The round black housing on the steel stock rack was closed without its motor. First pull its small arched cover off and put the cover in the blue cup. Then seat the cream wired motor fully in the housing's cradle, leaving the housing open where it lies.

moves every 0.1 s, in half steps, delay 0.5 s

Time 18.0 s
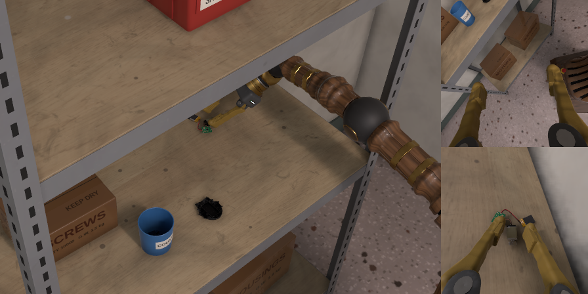C547 R509820562427565479466492594029e591765511 L542798376483568571598518506100e591748272

R505496494501500502485
hold
hold
R508498494500500500500
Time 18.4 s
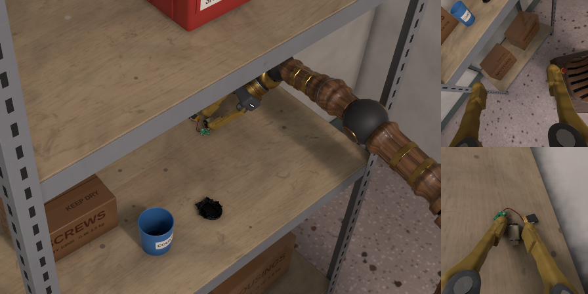C547 R509821562427565479467492594028e591766511 L542798376483568571598518506100e591748272

hold
R508500494500500500495
hold
hold
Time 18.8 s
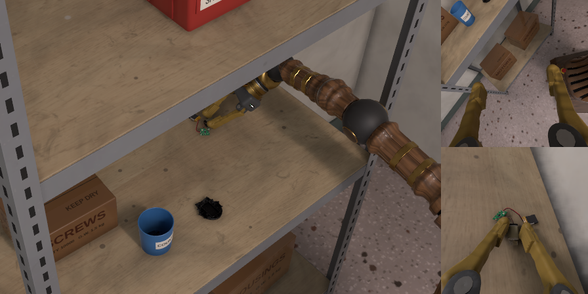C547 R509821562427565479466492594017e591766511 L542798376483568571598518506100e591748272

R504490485499512498500
R504484473499522498500
R501482458498534497500
R501484448498540494500
